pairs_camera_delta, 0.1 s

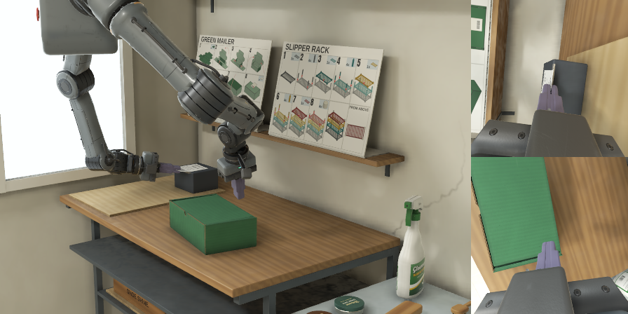R 10 99 1973, 6 80 60, 88 -33 35, 0. L -206 43 2496, 95 11 30, -16 97 18, 0. Base. Camera 695, 0 -97 -23

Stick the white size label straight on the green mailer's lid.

R: position x=+0 y=+0 z=+0 rotation rx=+0.0 ry=-0.1 rz=+0.1 grip=+1 | L: position x=+0 y=-5 z=-1 rotation rx=+0.0 ry=+0.0 rz=+0.1 grip=-1 | base forward=+0 left=+0 turn_left=+0.0
